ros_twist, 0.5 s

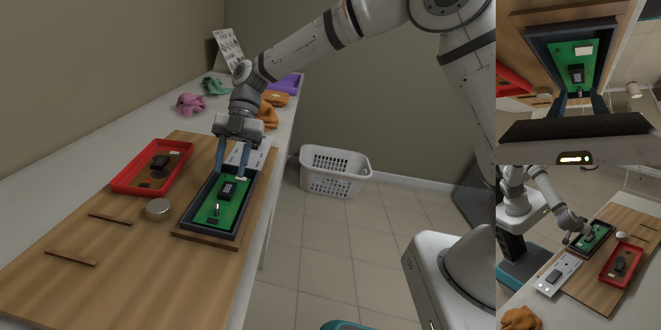R 613 -39 943, 1 64 -77, -100 1 0, 43. Camera 478 432 1258, 17 -84 -52, -97 -24 7

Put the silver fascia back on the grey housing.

twist: {linear: {x: 0.004, y: -0.187, z: 0.025}, angular: {x: -0.05, y: 0.01, z: -1.07}}
gripper: {position: 0.082}
